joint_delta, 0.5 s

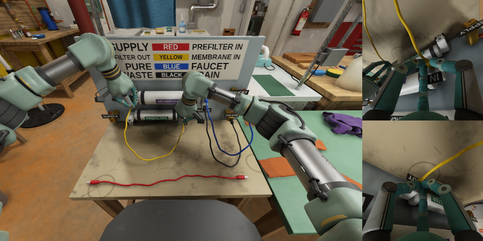R joints 81 14 -74 81 103 -104 -4, 606 -3 83, 24 18 -95, -19 97 13, 0, tips 0 -14 141, 7 2 147, -2 3 146. L joints 95 39 -78 86 125 -110 -11, 599 207 186, 21 -16 -96, 8 99 -15, 9, tips 0 25 141, 6 2 145, -6 -1 146. Torso joints 284. Base. Head 0 41. Camera 110 1 527, 75 0 -66, 0 -100 0

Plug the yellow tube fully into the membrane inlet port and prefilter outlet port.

R497500499498502500498556t500531476i454476437m542474438 L498501500498501499499509t500511505i501495501m499497500 E500500
